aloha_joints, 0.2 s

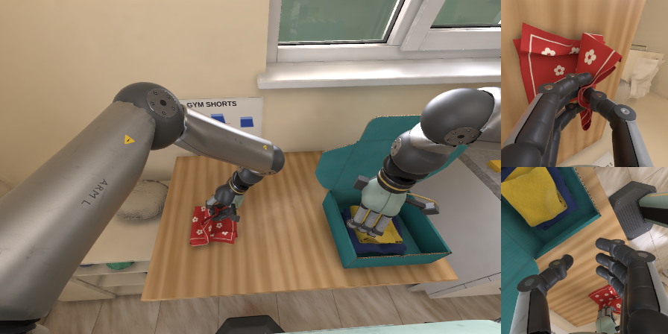R joints 127 66 -123 138 -80 10 9, 367 -305 240, 1 0 -100, -87 49 -1, 31, tips 0 -25 145, 23 24 147, 0 24 146, -23 24 147. L joints 98 -14 -135 77 -79 20 88, 490 93 91, -5 53 -84, -5 84 54, 0, tips 0 7 145, 23 1 146, 0 -11 148, -23 -1 146. Torso joints 831. Base. Camera 134 -7 716, 66 -4 -75, -6 -100 0
[1.715, -0.241, -2.362, 1.349, -1.374, 0.342, 1.528, 0.00, 0.000, 0.007, 0.145, 0.023, 0.001, 0.146, 0.000, -0.011, 0.148, -0.023, -0.001, 0.146, 2.222, 1.149, -2.154, 2.416, -1.394, 0.173, 0.153, 0.25, 0.000, -0.025, 0.145, 0.023, 0.024, 0.147, 0.000, 0.024, 0.146, -0.023, 0.024, 0.147, 0.831, 0.000, 0.000, 0.000]

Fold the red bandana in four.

[1.631, -0.361, -2.428, 1.169, -1.412, 0.384, 1.480, 0.00, 0.000, 0.002, 0.143, 0.023, 0.001, 0.146, 0.000, -0.004, 0.145, -0.023, 0.000, 0.145, 2.222, 1.145, -2.153, 2.418, -1.393, 0.175, 0.159, 0.25, 0.000, -0.025, 0.145, 0.023, 0.024, 0.147, 0.000, 0.024, 0.146, -0.023, 0.024, 0.147, 0.831, 0.000, 0.000, 0.000]
